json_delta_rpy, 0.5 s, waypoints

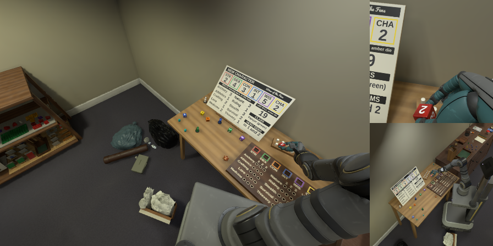R 462 -171 882, 44 45 -78, 73 -68 1, 9, tips 13 25 104, 13 54 105, 5 38 52. Base. Camera 10 181 1483, 58 19 -80, 31 -95 0

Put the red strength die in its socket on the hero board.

{"arm": {"position": {"x": 3.6, "y": 72.4, "z": -51.8}, "rotation": {"roll": 17.9, "pitch": -15.8, "yaw": 10.6}, "grip": 0.00, "thumb": {"thumb_x": 1.0, "thumb_y": 10.8, "thumb_z": -3.0}, "index": {"index_x": 1.3, "index_y": -10.0, "index_z": -2.9}, "middle": {"middle_x": 0.0, "middle_y": -0.5, "middle_z": 0.7}}}
